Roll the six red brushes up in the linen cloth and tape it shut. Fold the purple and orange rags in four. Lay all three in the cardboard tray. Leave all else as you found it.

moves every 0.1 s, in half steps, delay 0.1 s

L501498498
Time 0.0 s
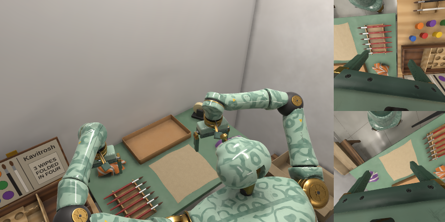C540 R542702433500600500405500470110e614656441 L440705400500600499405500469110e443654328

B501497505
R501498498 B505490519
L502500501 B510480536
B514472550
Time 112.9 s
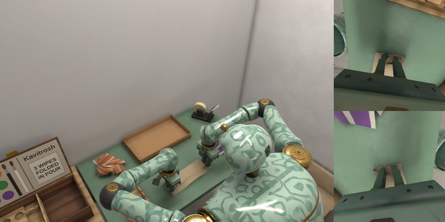C540 R547772467500600500558500419020e614700490 L500772430500600500442500582020e452702377

R500502500500500500496 L501504498500500500496
L500504500
hold
hold
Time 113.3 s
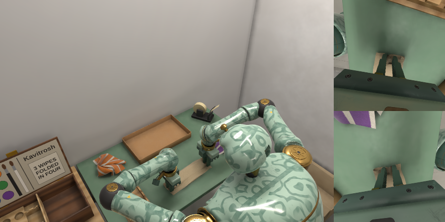C540 R547772467500600501558500419016e614700490 L500772430500600501442500582016e452702377

R499500502498500499495 L501504498498500499495
L500504500
hold
hold
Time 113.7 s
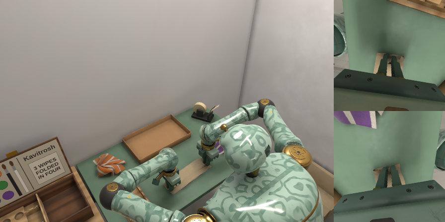C540 R547772467500600500558499419012e613700490 L500772430500600500442500582012e452702377

R498502499500500500497 L500504500500500500497
R498502499500500500497 L500504500500500500505
R500500500 L498504499500500500509
R499500502500500500497 L497504501500500500504
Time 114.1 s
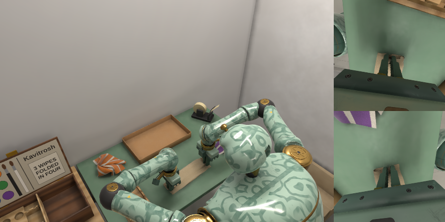C540 R547772467500600500558500419009e613700490 L500772430500600500442500582009e452702377

hold
hold
hold
L500504500499500502490
R500502500500500500490
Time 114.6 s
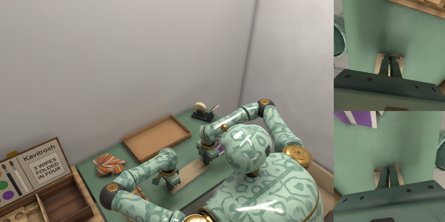C540 R547772467500600500558500419006e613700490 L500772430500600500442500582003e452702377

hold
hold
hold
hold
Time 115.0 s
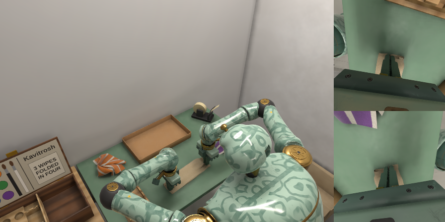C540 R547772467500600500558500419003e613700490 L500772430500600500443500582003e452702378

hold
hold
hold
hold
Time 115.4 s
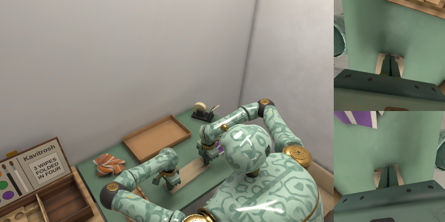C540 R547772467500600500558500419003e613700490 L500772430500600500443500582003e452702378

hold
hold
hold
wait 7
R497494501 L498496504
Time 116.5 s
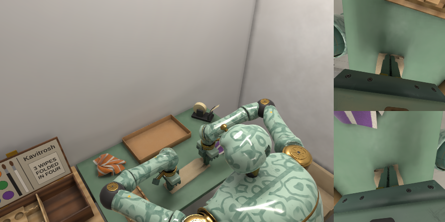C540 R547772467500600500558500419003e613700490 L500772430500600500443500582003e452702378

R495486504 L495488506
R497482505 L495484506
R497482505 L495482506
R496482507 L495480506
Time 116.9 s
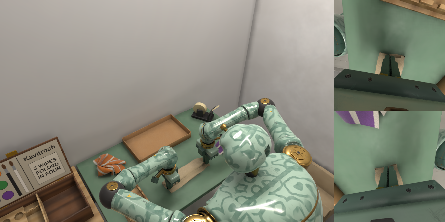C540 R546769468501600500558499419003e613698490 L499769432500600500443500582002e452700378

R494482508 L494482508499500497500
R493482510496500498500 L492484511497500496500
R492484511493500496500 L491484513493500496500
R491484513494500495500 L490482515493500496500
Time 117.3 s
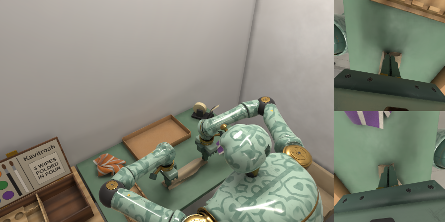C540 R544765470502600498558497419003e612696489 L497765434502600498442502582002e453698378

R491484513494500495500 L489484517494500495500
R491486513493500496500 L489486517494500495500
R491488513493500496500 L489488517494500495500
R490490515493500496500 L489490517493500496500
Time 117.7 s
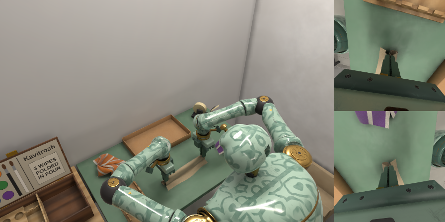C540 R542762474505600492558491419003e610695489 L495762438506600493443509581002e454697380

R487492516493500496500 L486494518493500496500
R486496518494500495500 L486496518494500495500
R487496516494500495500 L488496519494500495500
R493496510 L493496510
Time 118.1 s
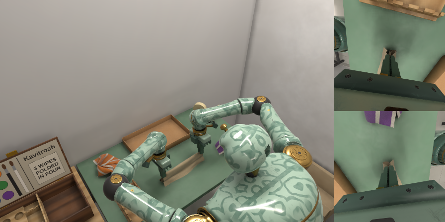C540 R539761477509599487557484420003e606695488 L492761442510599487443516581002e456697384

hold
L501498498
hold
hold
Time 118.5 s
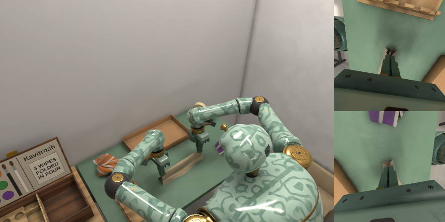C540 R539761478510599486557483420003e605695488 L491761443510599486443517581002e456697384

hold
hold
hold
R501500498498500499500
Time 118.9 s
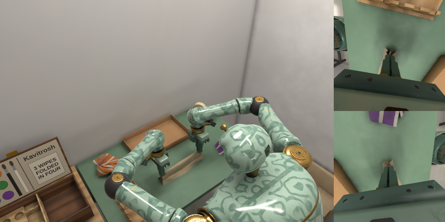C540 R539761478510599486557483420003e605695488 L491761443510599486443517581002e456697384

hold
R498500504498500499500 L498500504496500498500
R493502510493500496500 L493502510492500494500
R491506513490500493500 L490506515490500493500
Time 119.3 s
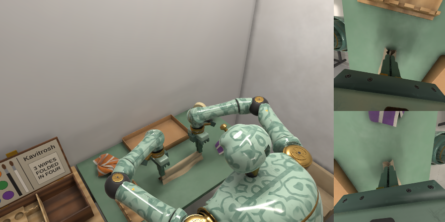C540 R539761479511598484557481420003e604696488 L491761443511598484443519580002e457698385

R490506515490500493500 L490508515490500493500
R490504515490500493500 L491506513489500494500
R491506513490500493500 L491506513489500494500
R491508513492500494500 L490508515492500494500
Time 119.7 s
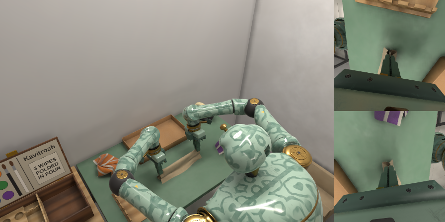C540 R536762482517596476556471422003e597698486 L488763447516596476445529578002e461700391

R491510513492502494500 L490510515492500494500
R492510511490500493500 L492510511490500493500
R492512511490500493500 L492510511490500493500
R492512511492500494500 L492512511492500494500
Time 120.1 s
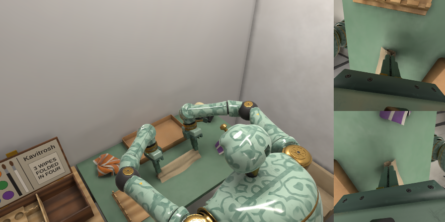C540 R534765485522593469554462425003e590701484 L486765450522593469447538576002e465703396

R492512511492500494500 L493512510491500495500
R493512510491500495500 L493512510491500495500
R493510510493500496500 L493512510492500494500
R494510508494500495500 L495512509494500495500
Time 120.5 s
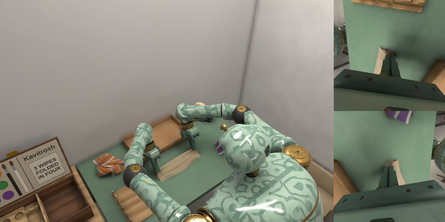C540 R532768488526589463552454428003e583704481 L484768453527589463449546573002e471706401

R495512506494500495500 L495514506493500496500e534526522
R497510505496500495500e476524485 L496510503495500497500e527522518
hold
R501500498500500500500
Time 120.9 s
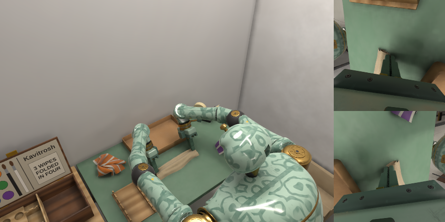C540 R531770489529587459550450429003e578708478 L483770454529587459450550571002e476710405

hold
hold
L500500500
hold
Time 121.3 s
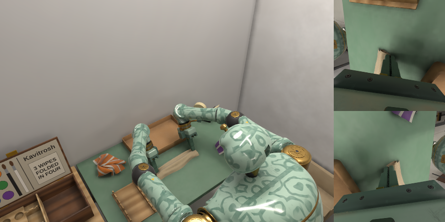C540 R531770489529587459550450429003e579708478 L483770454529587460450550571002e476710405

hold
hold
hold
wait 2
R499498502500500500511 L500498500500500500512
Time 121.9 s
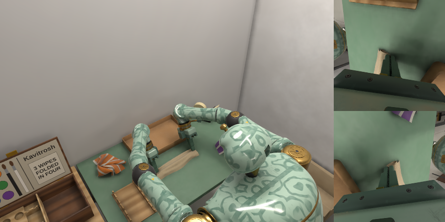C540 R531770489529587459550450429003e579708478 L483770454529587460450550571002e476710405

R498496504 L499496502
R497486501507500504500e517498511 L498486504506500505500e483498489
R498476504515500510500 L497476505515500510500e460490472
R499470502518500514500 L499470502519500512500
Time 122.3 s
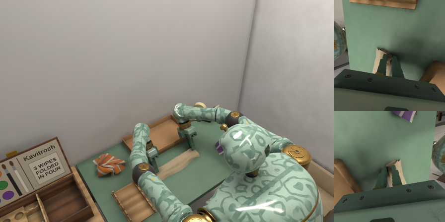C540 R531768490527589462551454428014e582707480 L483768454527589462449546572014e473709402

R500472500518500514504 L500470500518500514503
R505480494520500513500 L503478495519498515500
R511486488522500514504 L508486489523498517504
R514488482525500517500 L513488480525500517500
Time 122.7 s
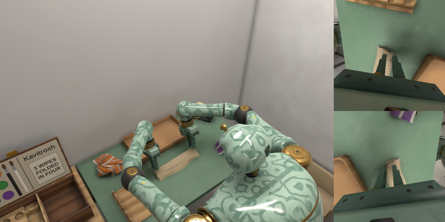C540 R531763489517596477555471422022e593703485 L483764454516596476444529578021e463705393

R517492477526500520503 L515492476525500517504
R517494475526500520500 L517494477527500518500
R517496477523500517500 L517494477525500517500
R510496485513500509500 L512496486515500510500
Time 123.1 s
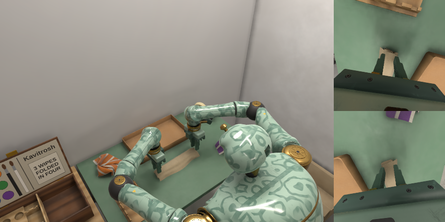C540 R534762485503600496558495419025e606702489 L486762450502600496442505581025e456704384

L505498496
R500500500500500500500
hold
hold
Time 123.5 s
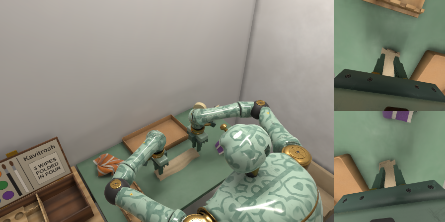C540 R535762484500600500558500418025e607702489 L487762449500600500442500581025e455704383

R500506500 L501508498
R500516500 L501518498
R498522499 L503522499
R498520499 L503518499
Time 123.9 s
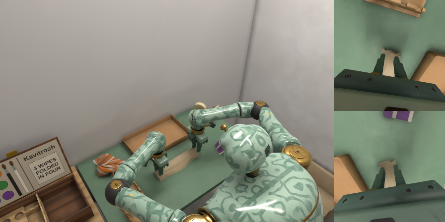C540 R535764484500600500558500418025e607704489 L487764448500600500442500581025e455706383

R499520502 L502518501
R499520502 L502520501
R500518500 L503518499
R500514500 L501514498
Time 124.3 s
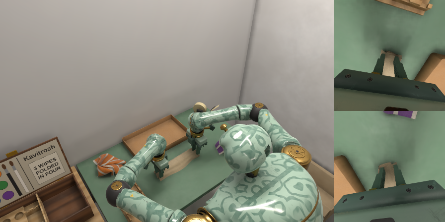C540 R535769484500600500558500418025e606706489 L487769449500600500442500581025e456708383

R500510500 L501512498500500500497
R500508500 L500510500500500500509
R501508498 L500508500
R501510498 L501510498
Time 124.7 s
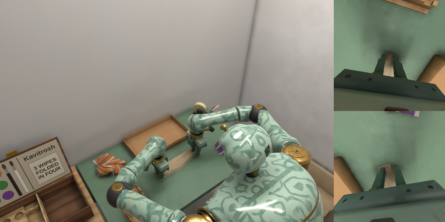C540 R535771484500600500558500418025e606708488 L487771449500600500442500581024e456710383

hold
hold
hold
hold
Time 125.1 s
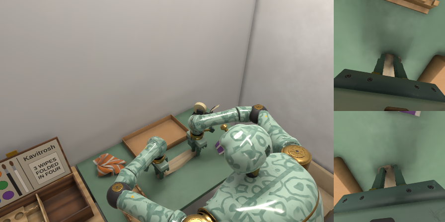C540 R535771484500600501558501418025e606708488 L487771449500600501442499581025e456710383

hold
hold
hold
R501504498498500499494 L501506498498502499494
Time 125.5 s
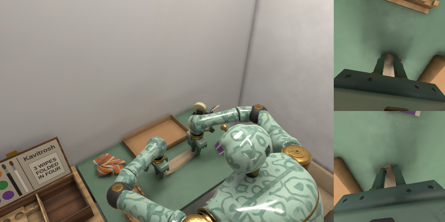C540 R535771484500600501558501418025e606708489 L487771449500600501442499581025e456710383

L500506500
hold
hold
R500502500500500500496 L501506498498500499496
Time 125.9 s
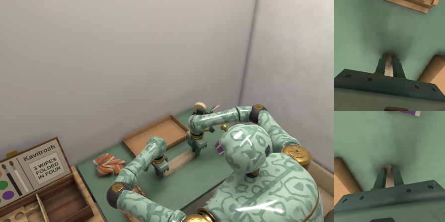C540 R535771484500600500558500418019e607708489 L487771449500600500442499582019e456710383

L500504500
hold
hold
R500502500498500499495 L501504498500500500495
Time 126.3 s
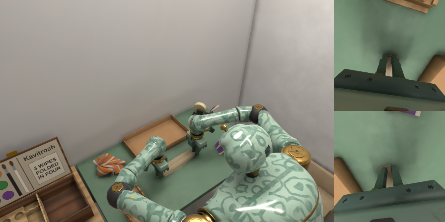C540 R535771484500600500558501418016e607708489 L487771449500600500442500582016e456710383

hold
L500504500
hold
R500502500500500500497 L500504500498500499497
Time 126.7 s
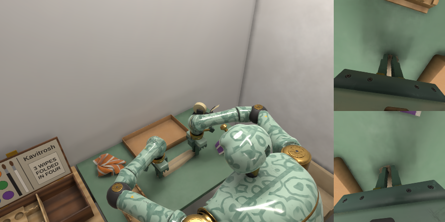C540 R535771484500600500558500418012e606708488 L487771449500600501442500582012e456710383

R500500500500500500497
L500504500
hold
R500502500500500500497 L500504500499500502497
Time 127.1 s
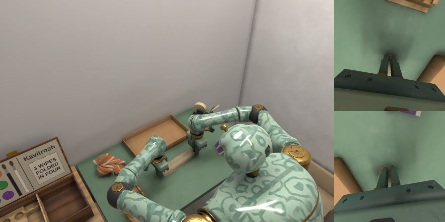C540 R535771484500600500558500418009e606708488 L487771449500600500442500582009e456710383

R500500500
hold
hold
R500502500
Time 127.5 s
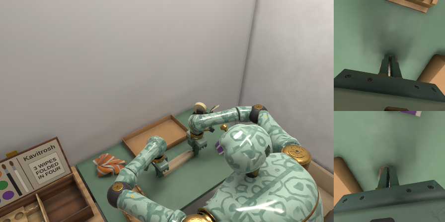C540 R535771485500600500558500419005e607708489 L487771449500600500442500582007e456710383

hold
hold
hold
hold
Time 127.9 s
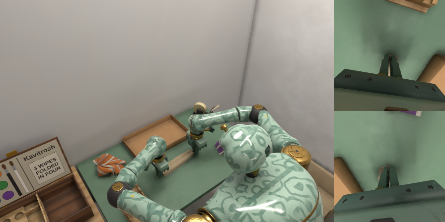C540 R535771485500600500558500419005e606708489 L487771449500600500442500582007e456710383

hold
hold
hold
hold
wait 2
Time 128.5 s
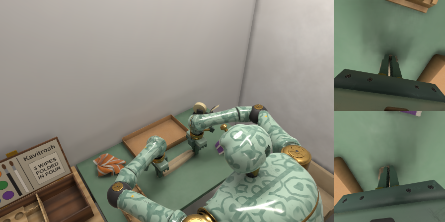C540 R535771485500600500558500419005e606708489 L487771449500600500442500582007e456710383

hold
hold
hold
hold
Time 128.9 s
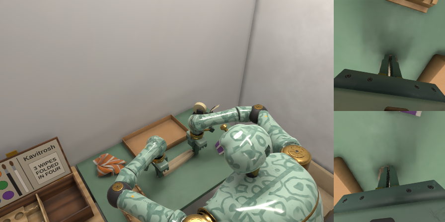C540 R535771485500600500558500419005e606708489 L487771449500600500442500582007e456710383

hold
hold
hold
hold
hold
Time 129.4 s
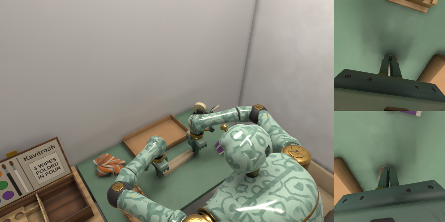C540 R535771485500600500558500419005e606708489 L487771449500600500442500582007e456710383

hold
hold
hold
hold
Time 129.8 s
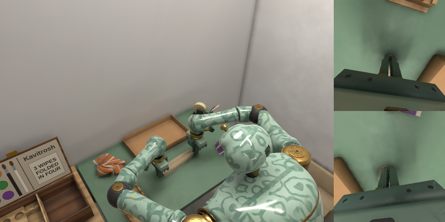C540 R535771485500600500558500419005e606708489 L487771449500600500442500582007e456710383

hold
hold
hold
hold
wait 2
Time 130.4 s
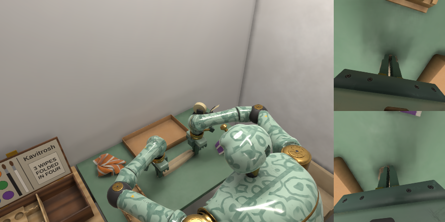C540 R535771485500600500558500419005e606708489 L487771449500600500442500582007e456710383

hold
hold
hold
hold
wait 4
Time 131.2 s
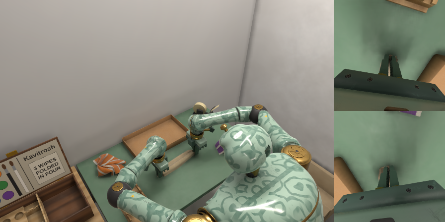C540 R535771485500600500558500419005e606708489 L487771449500600500442500582007e456710383

hold
hold
hold
hold
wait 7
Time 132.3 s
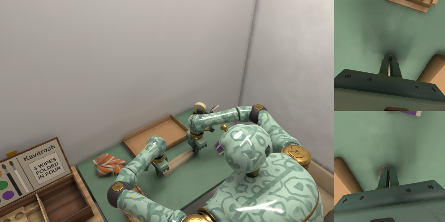C540 R535771485500600500558500419005e606708489 L487771449500600500442500582007e456710383

hold
hold
hold
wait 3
R498500499 L498502499
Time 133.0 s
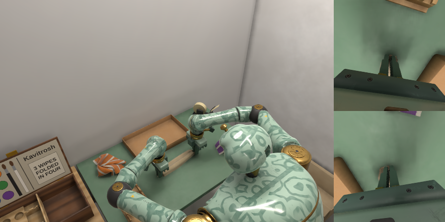C540 R535771485500600500558500419005e606708489 L487771449500600500442500582007e456710383

R500494500 L497496501
R499486502 L497488501
R499482502 L497482501
R499480502 L497480501
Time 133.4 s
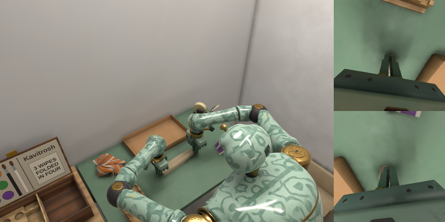C540 R534769485500600500558500418005e606707489 L487769449500600500442500582006e456709384

R499480502 L496480503
R498480504498500499500 L497480505499500497500
R497480505496500498500 L496480507497500496500
R495480504496500495500 L495480506495500497500
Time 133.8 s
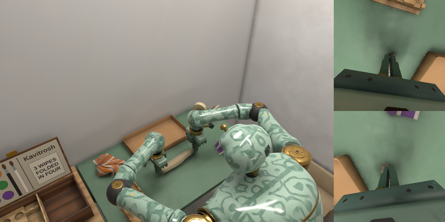C540 R534765486501600498558498419005e606704489 L486765451501600499442502582006e456706384

R495480506496500495500 L495480506495500497490
R494480508495500497500 L494482508496500495500
R494484512493500496500 L494484512494500495500
R491488513492500494500 L491488513491500495500
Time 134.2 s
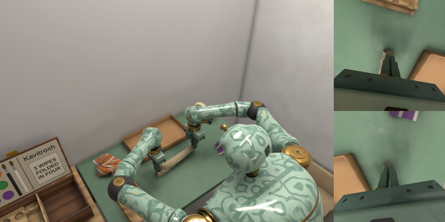C540 R532761488504600494558493419005e602702488 L484761453504600494442507581002e458704387

R489492517492500494500 L490492515491500495500
R489494517494500495500 L490496515492500494500
R493496510 L493498510
R497498501498500499500
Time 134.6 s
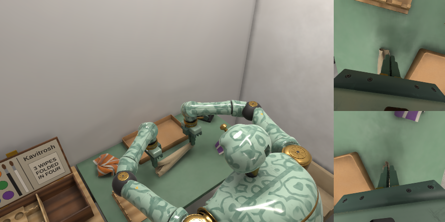C540 R530760491508599489557486419005e597701487 L482760456508599489443514581002e461703391

L501498498
hold
hold
hold
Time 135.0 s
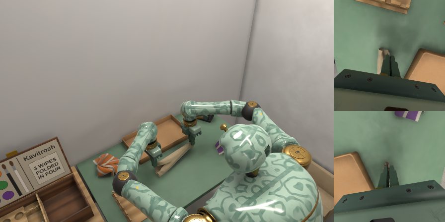C540 R530760491508599489557486419005e597701487 L482760456508599489443514581002e461703391

hold
hold
hold
hold
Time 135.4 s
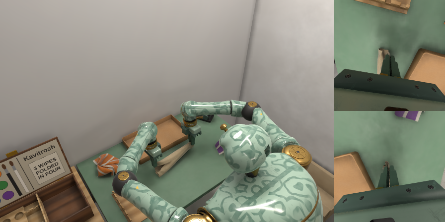C540 R530760491508599489557486419005e597701487 L482760456508599489443514581002e461703391

hold
hold
hold
hold
